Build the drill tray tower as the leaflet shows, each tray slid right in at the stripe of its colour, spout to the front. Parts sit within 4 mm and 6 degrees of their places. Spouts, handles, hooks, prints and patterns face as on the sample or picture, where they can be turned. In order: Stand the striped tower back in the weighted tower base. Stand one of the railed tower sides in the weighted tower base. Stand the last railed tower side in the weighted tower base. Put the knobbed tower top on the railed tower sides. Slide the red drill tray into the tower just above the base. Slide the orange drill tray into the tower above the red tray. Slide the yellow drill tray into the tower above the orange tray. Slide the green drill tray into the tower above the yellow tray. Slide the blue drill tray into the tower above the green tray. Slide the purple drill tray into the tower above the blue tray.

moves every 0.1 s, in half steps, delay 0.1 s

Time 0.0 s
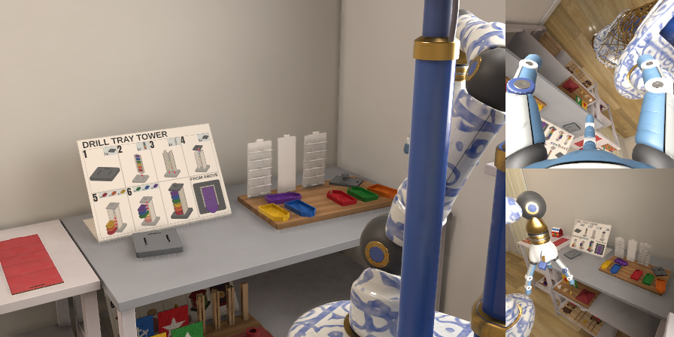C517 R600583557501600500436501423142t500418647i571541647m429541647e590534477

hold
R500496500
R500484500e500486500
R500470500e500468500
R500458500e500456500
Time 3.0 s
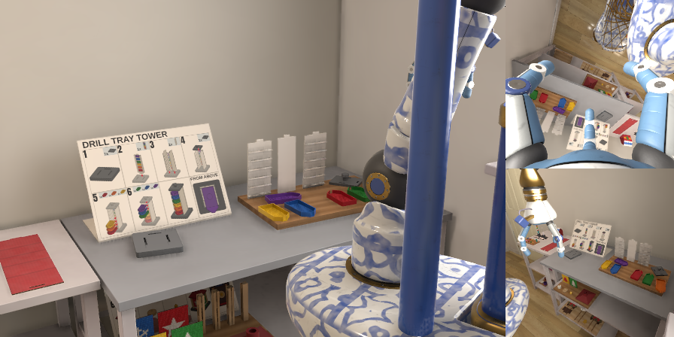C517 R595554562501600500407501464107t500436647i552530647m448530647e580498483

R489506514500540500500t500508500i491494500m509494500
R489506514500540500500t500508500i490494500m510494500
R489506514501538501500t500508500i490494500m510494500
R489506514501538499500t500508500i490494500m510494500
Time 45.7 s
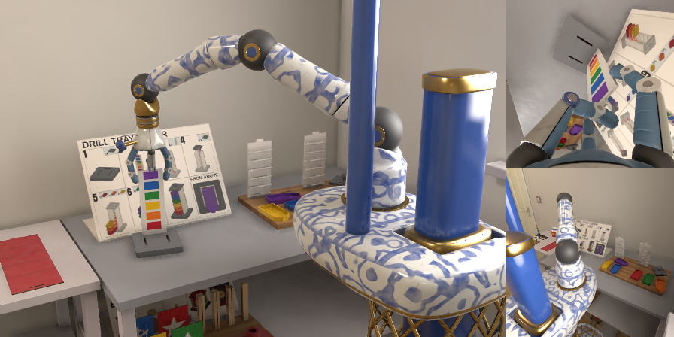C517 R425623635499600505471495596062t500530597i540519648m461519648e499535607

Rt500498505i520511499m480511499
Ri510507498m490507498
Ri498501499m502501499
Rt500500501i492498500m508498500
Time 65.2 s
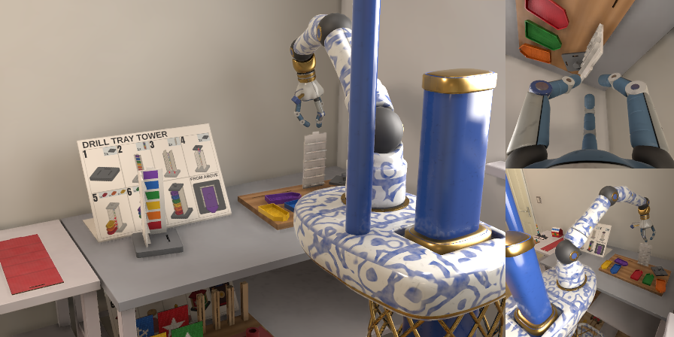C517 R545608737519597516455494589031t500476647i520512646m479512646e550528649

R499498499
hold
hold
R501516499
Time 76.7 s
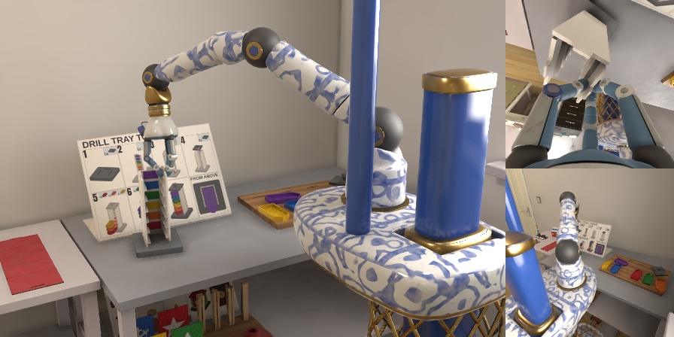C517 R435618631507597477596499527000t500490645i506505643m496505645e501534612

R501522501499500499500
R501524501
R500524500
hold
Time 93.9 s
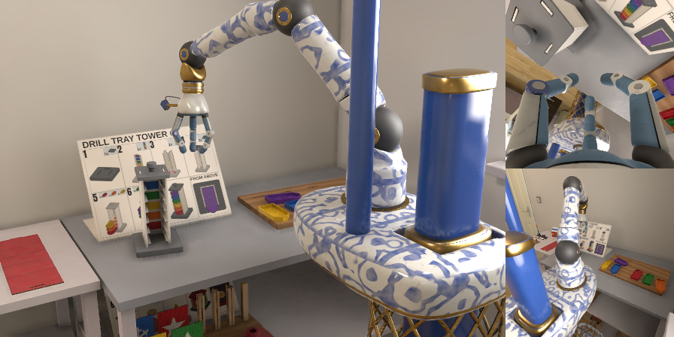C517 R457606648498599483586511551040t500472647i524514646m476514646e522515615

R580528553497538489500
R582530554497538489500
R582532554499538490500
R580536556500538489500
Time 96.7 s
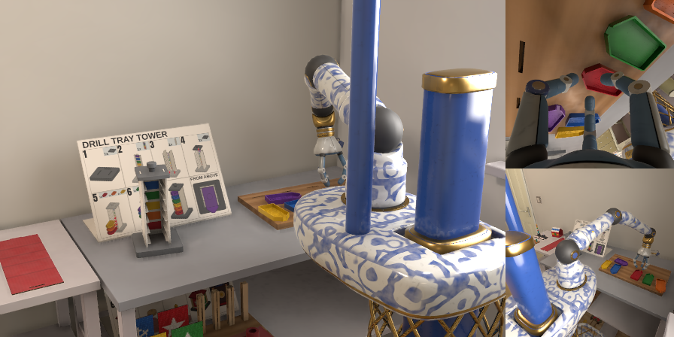C517 R558655717512596475540472413040t500472647i524514646m475514646e543556662

Rt500526489i514508500m486508500
Rt500530479i510506500m491505500
Rt500528477
Rt500521480
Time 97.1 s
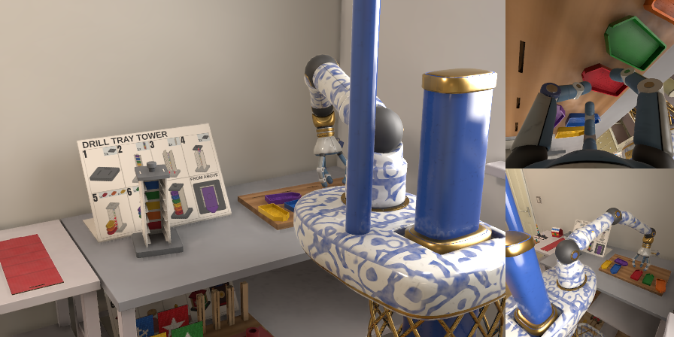C517 R558655717512596475540472413047t500504632i539522647m461522647e543556662

Rt500516483m499501500
Rt500514485
Rt500508486
Rt500504490
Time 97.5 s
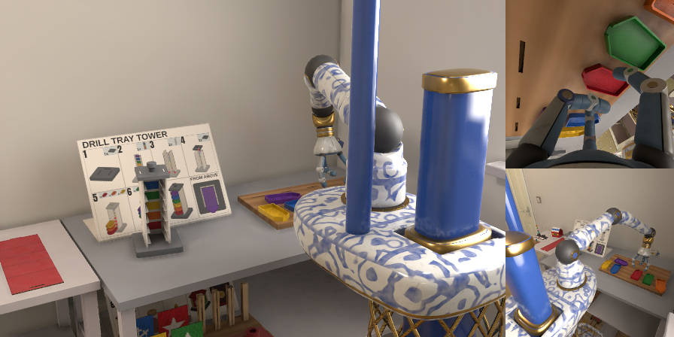C517 R558654717512596475540472413064t500526610i541523647m460523647e543556662

Rt500500495
Rt500499496
Rt500499496
R500502500
R500520500
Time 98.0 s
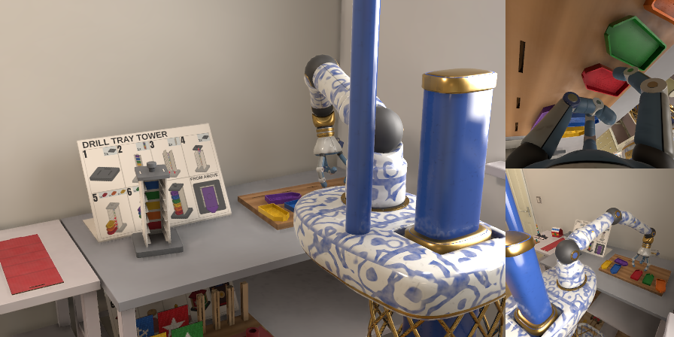C517 R558655717512596475540472413064t500527600i541523647m460523647e543556662

R500540500
R501544501
R501534501t500500501
R500518500
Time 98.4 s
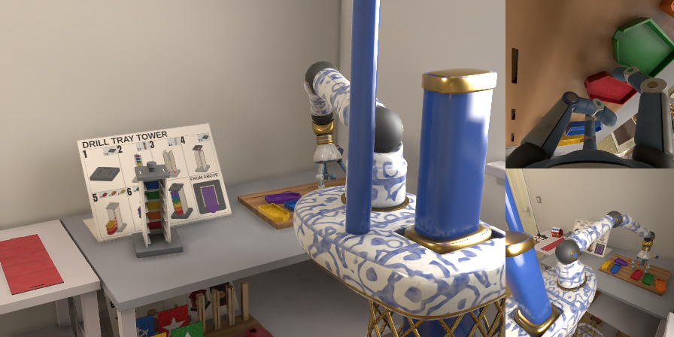C517 R558662718512596474540472413064t500527599i541523647m460523647e544562663

Rt500501501
Rt500501502
R500500500
Ri492495500m509495500
Rt500500501i489493500m511494500
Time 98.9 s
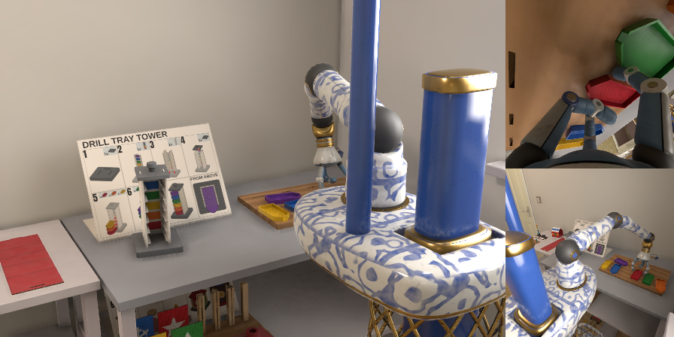C517 R558663718512596475540472413065t500528602i541523647m460523647e544562663

Ri490494500
Ri493496500m506496500
Ri489496499m510495499
Ri484495497m514494497
Ri481494496m517494496
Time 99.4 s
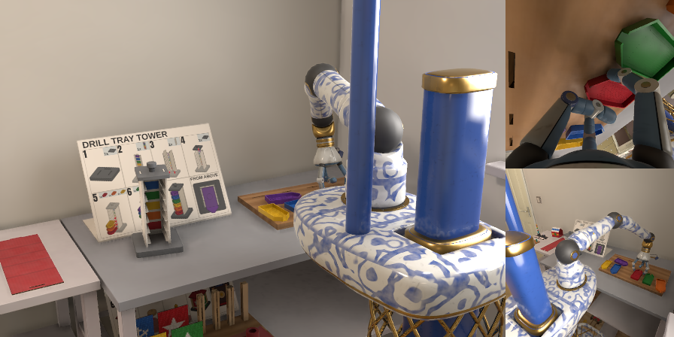C517 R558663718512596475540472413054t500528603i534518647m466518648e544562663

Ri479495494m520494494
Ri478496494m522496494
Ri477498494m524499494
hold
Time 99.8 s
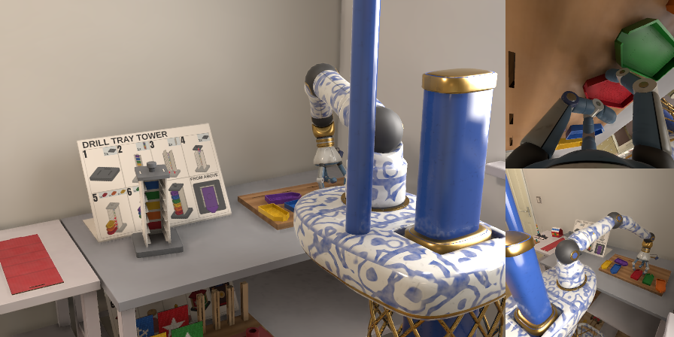C517 R558663718512596475540472413052t500528603i533516647m466516647e544562663

hold
R500474500
R500450497500498500500
R499440493501488504500
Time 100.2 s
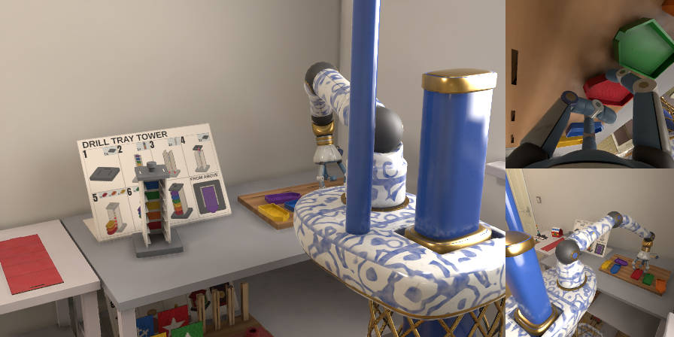C517 R558658717512596475541472413052t500528603i533517648m467517647e543558662

R496446484501478507500
R486460474503470509500e497434475
R478476463503464511500
R471484456503462511500
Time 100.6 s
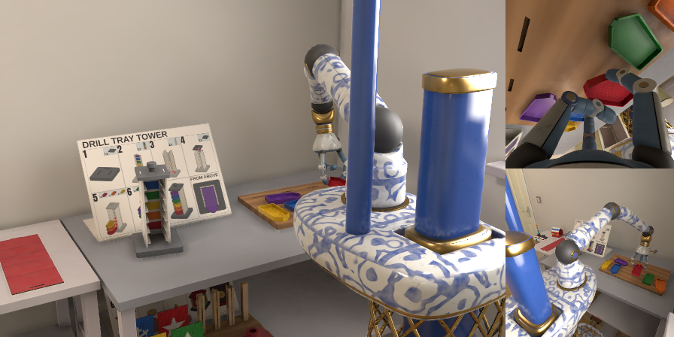C517 R555650713510597479559477423053t500528603i533517648m467517648e542545657

R466488452504464510500
R462488447503464509500
R462490445503462509500
R461490443503462509500
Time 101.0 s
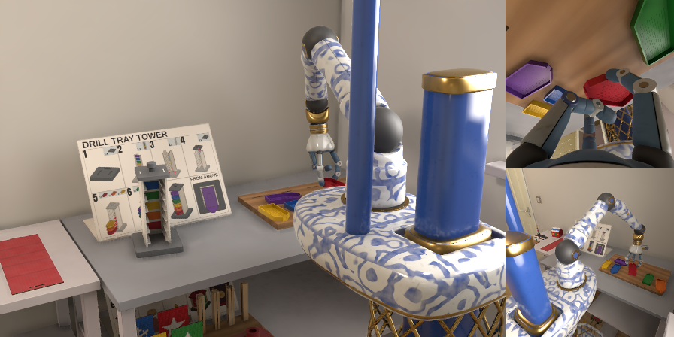C517 R548648702508598485579484441052t500528603i533517648m467517648e540533649

R461490443503462509500
R458492443504462507500
R459494442504462507500
R458494440504462507500
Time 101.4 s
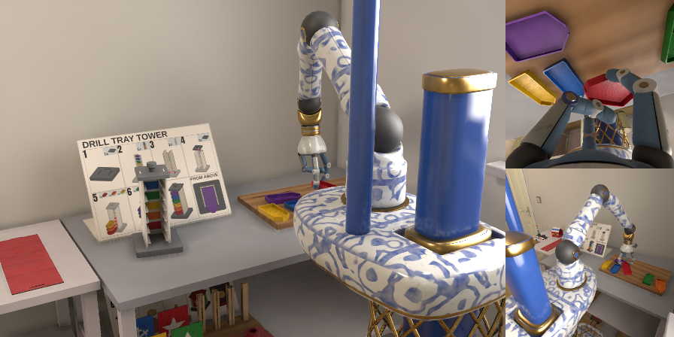C517 R539646690506599490593491465053t500528603i533517648m467517648e538524641

R458492440503462506500
R455494440504462504500
R454494439504462504500
R455496438504462504500
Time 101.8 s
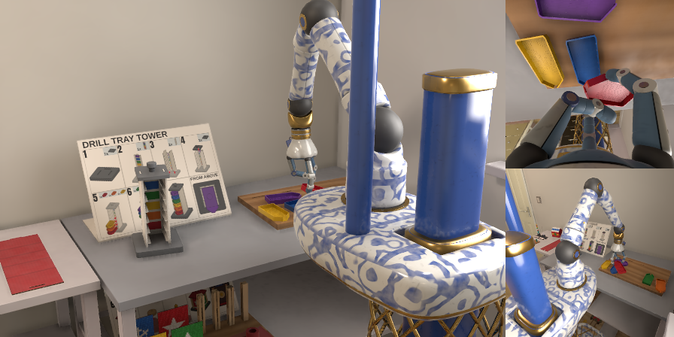C517 R531645679505600495599494489052t500528603i533517648m467517648e538519635

R454496436504462504500
R454496436504462504500
R452496435504462504500
R454498433506462503500
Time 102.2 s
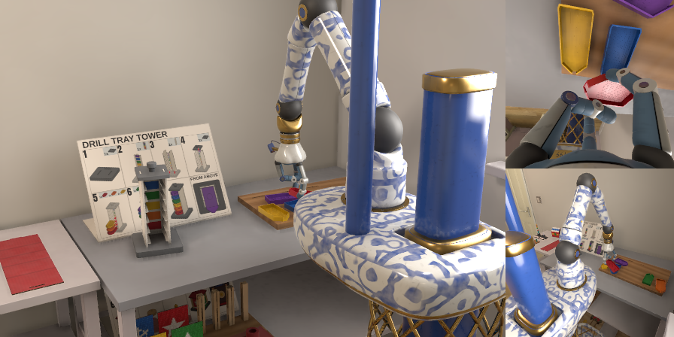C517 R520644665503600500598497520053t500528603i533517648m467517648e536512625

R451500433506462503500
R449502432506462503500
R448502430506464500500
R448502428506462500500
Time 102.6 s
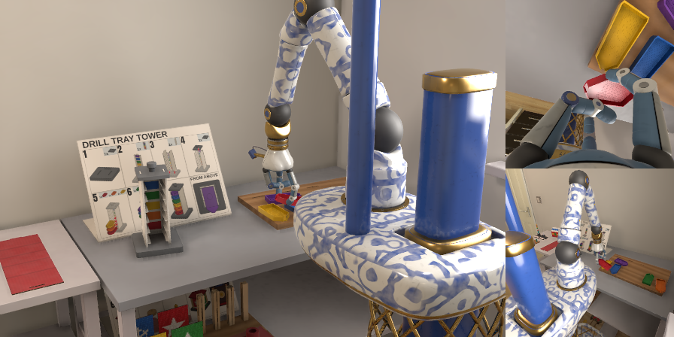C517 R509645651501600505589497545053t500528603i533517648m467517648e531510616

R447504426507462501500
R445504428508462500500
R444506426507462499500
R442508422507462499500
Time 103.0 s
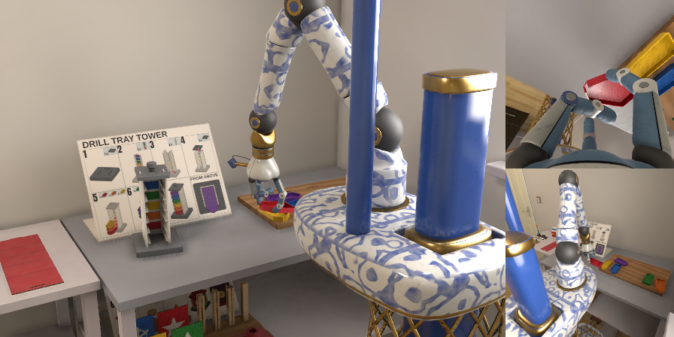C517 R498646635499599511573493568052t500528603i533517648m467517648e524509605

R442510422507462499500
R441508420507462499500
R440510419509462497500
R440510419509462497500
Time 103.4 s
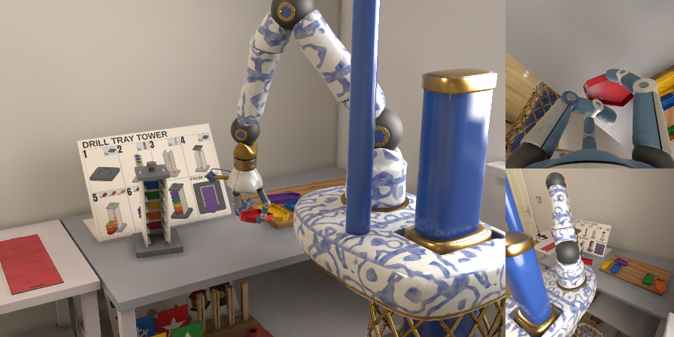C517 R485648619497599516551488585053t500528603i533517648m467517648e517512590

R438510420509462497500e472518435
R438512426509464497500e473522439
R438514429509462494500e473526442
R435514435509462494500e475530449
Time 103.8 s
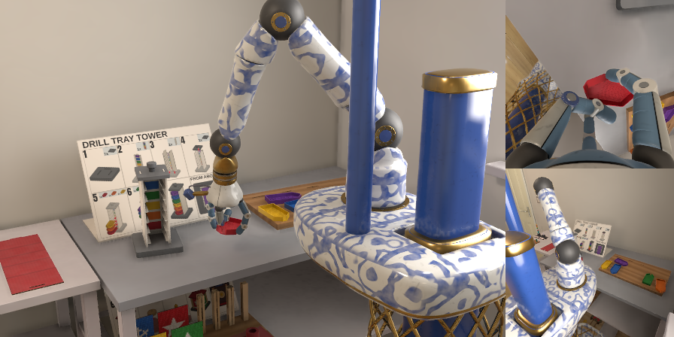C517 R474650605495598521530482594052t500528603i533517648m467517648e512515580

R431514442509462494500e473532456
R428516450510464496500e472536463
R425516456510464496500
R421520466510462493500
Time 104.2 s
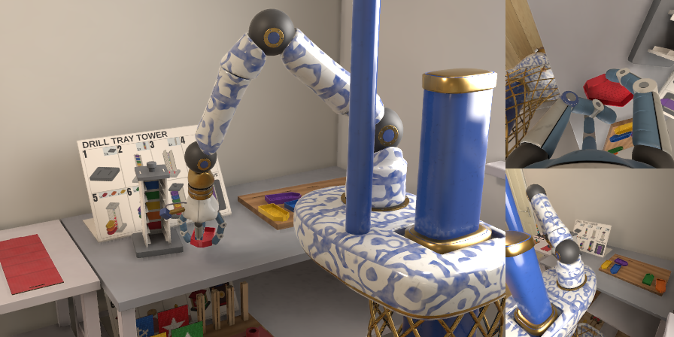C517 R457654592493596527499473596053t500528603i533517648m467517648e505524569

R420522478510462493500
R422522493509468494500
R434518501507474496500
R460512505506484497500
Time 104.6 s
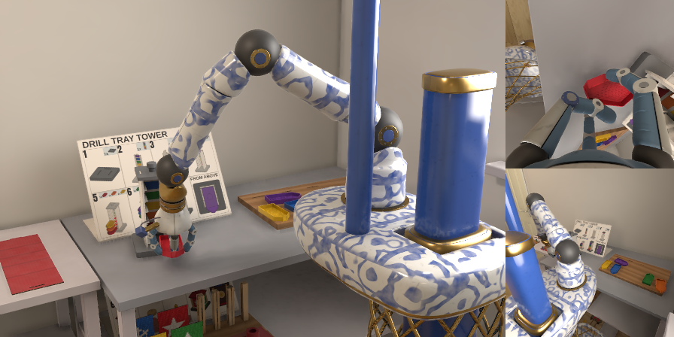C517 R441658589491595531475468591053t500528603i533517648m467517648e497534568

R486504503
hold
hold
R497498503497500503500
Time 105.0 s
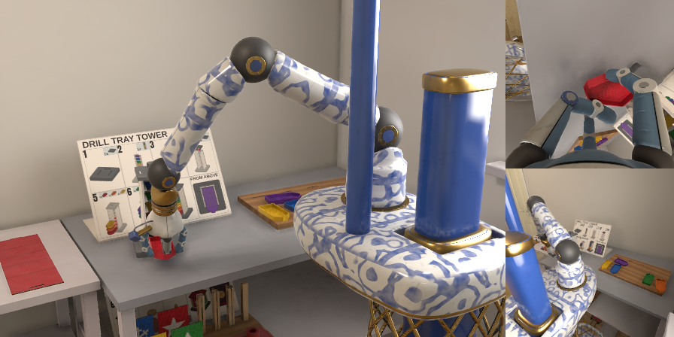C517 R439659590491594532473467590053t500528603i533517648m467517648e496536568

R494496508496502501500
R496498513
R494500517
R494500520
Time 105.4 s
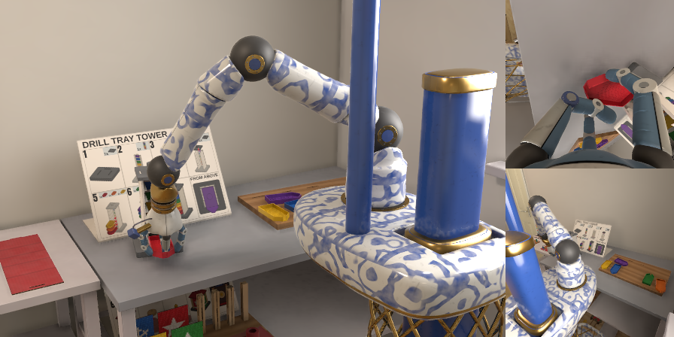C517 R438659592491595530473469591053t500528603i533517648m467517648e496536570

R491500525
R488500537
R487502547
R486502554
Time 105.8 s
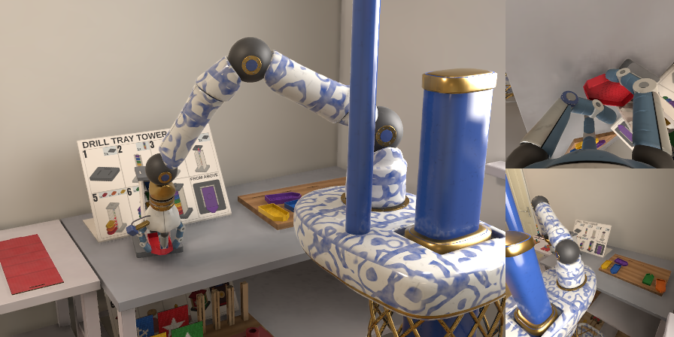C517 R436659599491595530473469591052t500528603i533517648m467517648e495537575

R483500554
R486500551
R487502544
R490502535
